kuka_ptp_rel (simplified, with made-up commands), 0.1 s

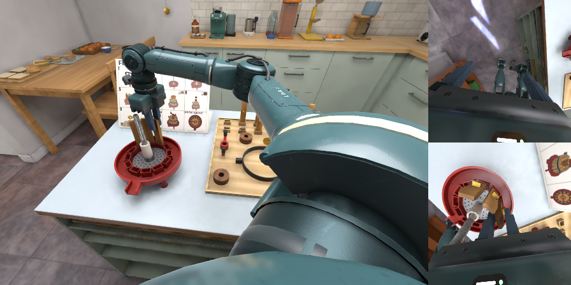R joints 87 46 -82 73 86 -95 9, 556 -317 158, 0 0 -100, 32 -95 0, 22. L joints 133 48 -109 102 -60 98 -128, 413 225 341, 0 0 -100, 0 -100 0, 110. Torso joints 375. Base. Head -50 41. Camera 84 -64 511, 49 -58 -66, -76 -65 0

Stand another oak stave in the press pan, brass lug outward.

R: PTP_REL {A1 0.62, A2 -0.05, A3 0.32, A4 -0.03, A5 0.17, A6 -0.84, A7 0.03}
R: GRIP(51.2)
